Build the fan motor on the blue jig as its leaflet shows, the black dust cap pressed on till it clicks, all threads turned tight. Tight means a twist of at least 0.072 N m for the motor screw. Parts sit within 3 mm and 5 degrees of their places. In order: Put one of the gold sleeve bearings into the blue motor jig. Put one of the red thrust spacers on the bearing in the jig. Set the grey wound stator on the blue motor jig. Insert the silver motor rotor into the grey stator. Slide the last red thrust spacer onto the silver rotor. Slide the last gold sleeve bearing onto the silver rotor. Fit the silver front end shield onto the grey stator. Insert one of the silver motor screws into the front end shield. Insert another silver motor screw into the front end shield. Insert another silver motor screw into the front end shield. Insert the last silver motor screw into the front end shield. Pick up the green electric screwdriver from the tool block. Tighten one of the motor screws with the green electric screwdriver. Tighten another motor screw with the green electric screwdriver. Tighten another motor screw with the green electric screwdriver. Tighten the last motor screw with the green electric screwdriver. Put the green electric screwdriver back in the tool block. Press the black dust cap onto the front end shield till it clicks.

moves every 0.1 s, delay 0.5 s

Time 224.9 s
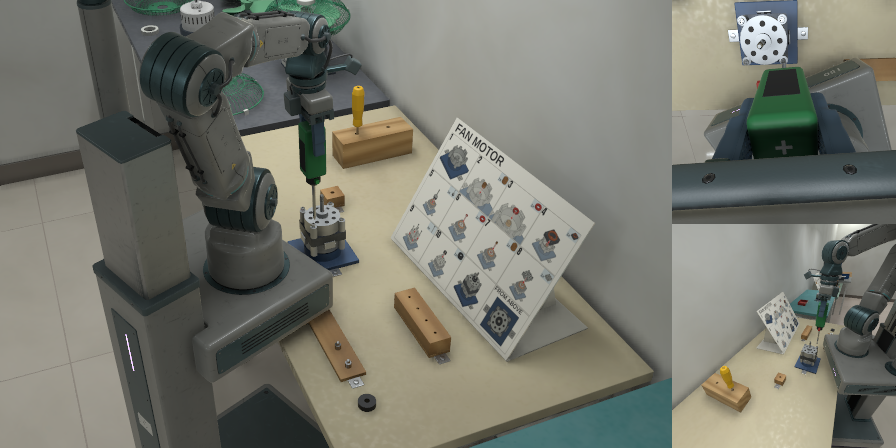C536 R488706594505600502542500409042e446629515

R500509500
hold
hold
hold
R501509500
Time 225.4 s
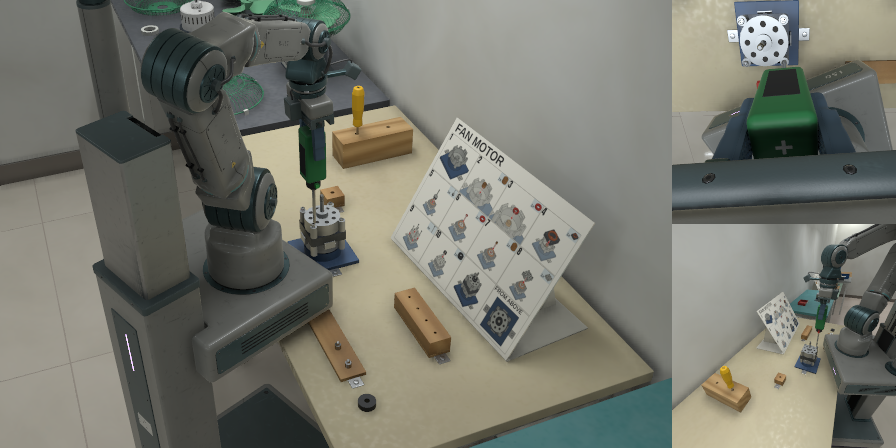C536 R488709594505600502543500410042e446628516

hold
R500509499
hold
R501509500
hold
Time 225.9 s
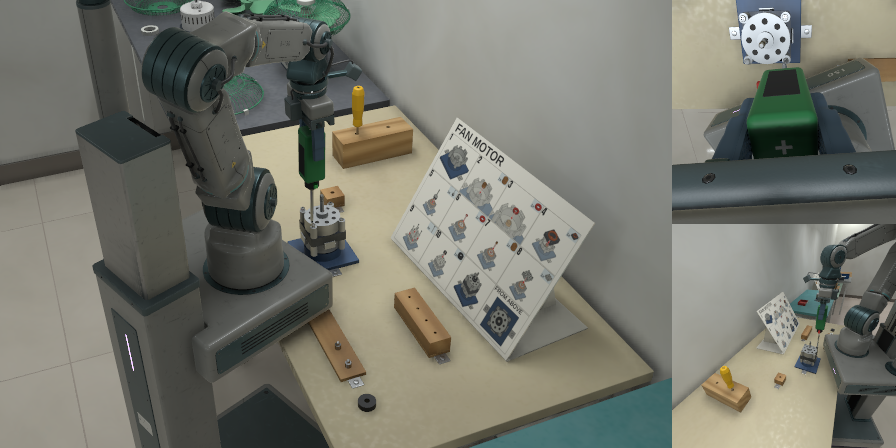C536 R488709594503600503543501410042e447628516

R499509499
R500509501
hold
hold
R500509499
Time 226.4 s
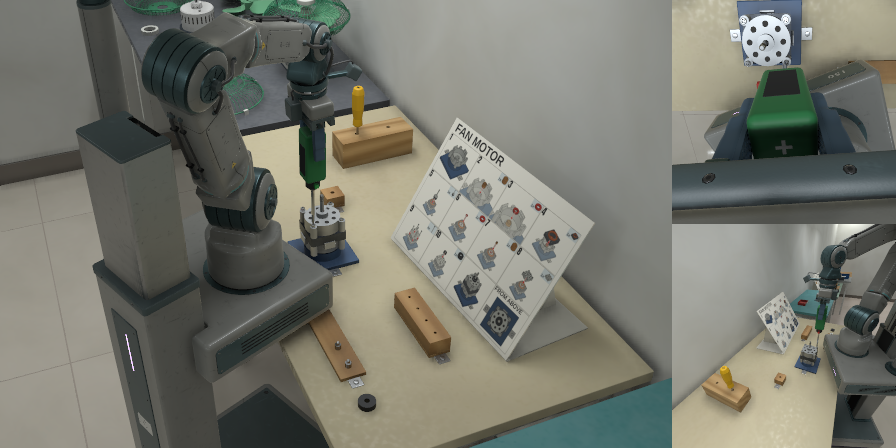C536 R488709594505600503543501410042e446628516

hold
hold
hold
R499509499
hold
